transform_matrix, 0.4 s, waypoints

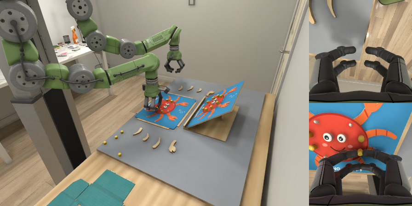R 435 71 30, 0 0 -100, -27 -96 0, 8, tips 18 -12 130, 18 12 130, -18 6 129, -18 -6 130. L 514 457 75, 1 0 -100, -98 21 -1, 19, tips 18 17 131, 18 -17 131, -18 -17 130, -18 17 130. Base. Camera 606 -741 580, -17 83 -53, 98 16 -6
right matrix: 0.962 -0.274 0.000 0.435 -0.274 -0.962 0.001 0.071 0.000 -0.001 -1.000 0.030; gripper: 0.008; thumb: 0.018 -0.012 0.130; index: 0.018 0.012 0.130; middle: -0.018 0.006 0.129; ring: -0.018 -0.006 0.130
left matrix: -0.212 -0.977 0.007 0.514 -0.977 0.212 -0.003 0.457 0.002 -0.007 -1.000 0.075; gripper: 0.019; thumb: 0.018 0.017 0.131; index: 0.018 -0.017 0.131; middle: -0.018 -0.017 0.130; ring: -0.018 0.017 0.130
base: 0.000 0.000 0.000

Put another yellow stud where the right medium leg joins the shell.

right matrix: 0.963 -0.270 0.004 0.434 -0.270 -0.963 -0.001 0.071 0.004 0.000 -1.000 0.024; gripper: 0.000; thumb: 0.018 -0.007 0.127; index: 0.018 0.003 0.126; middle: -0.018 -0.001 0.125; ring: -0.018 0.001 0.126
left matrix: -0.212 -0.977 0.007 0.514 -0.977 0.212 -0.003 0.457 0.001 -0.007 -1.000 0.074; index: 0.018 -0.017 0.130; middle: -0.018 -0.018 0.130; ring: -0.018 0.016 0.130
